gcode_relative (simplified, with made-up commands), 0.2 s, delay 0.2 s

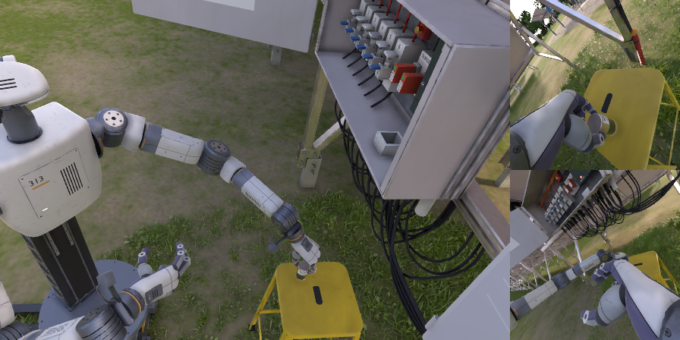R 489 34 1062, -68 68 -26, 71 71 0, 63, tips 15 8 125, 24 86 126, 6 85 125, -10 40 66, -21 39 60. L 724 424 737, -1 9 -100, -100 -4 1, 21, tips 15 -22 124, 15 -71 125, 6 -45 63, -10 -42 56, -22 -42 51. Base. Camera 914 -274 1796, -39 63 -67, 81 58 8

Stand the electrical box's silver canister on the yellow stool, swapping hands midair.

T1 G91 G1 X0.0 Y0.0 Z0.0 A0.0 B0.0 C0.0 S62.9
T2 G91 G1 X0.4 Y0.1 Z-0.6 A0.0 B0.0 C0.0 S5.2
